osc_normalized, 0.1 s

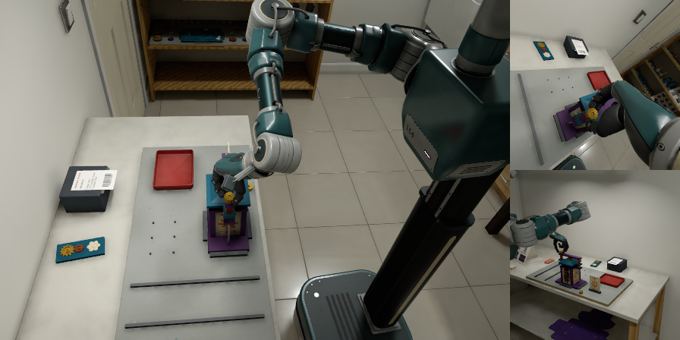R 512 -24 236, 2 1 -100, 56 -83 1, 23, tips 14 26 125, 24 63 125, 6 64 125, -10 40 65, -21 39 58. Base. Camera 609 552 916, -18 -68 -71, -98 20 6

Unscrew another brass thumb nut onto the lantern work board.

[0.004, 0.000, 0.000, -0.001, 0.002, -0.060, 0.60, 0.000, 0.028, -0.008, 0.000, 0.001, -0.006, 0.000, 0.001, -0.007, 0.000, 0.000, 0.000, 0.000, 0.000, 0.000, 0.000, 0.000, 0.000]
